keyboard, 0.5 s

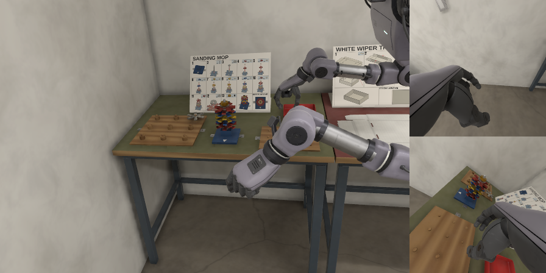R 292 577 1278, 0 100 1, -92 0 40, 44, tips 15 17 124, 23 76 126, 5 77 125, -11 40 66, -27 38 59. L 54 534 694, -6 93 36, 95 -6 31, 36, tips 15 -11 124, 24 -82 126, 5 -43 74, -11 -40 66, -27 -38 59. Base. Camera 1494, -5 47 88, 100 10 0

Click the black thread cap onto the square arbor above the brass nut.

R> d78 f47 s33 q21
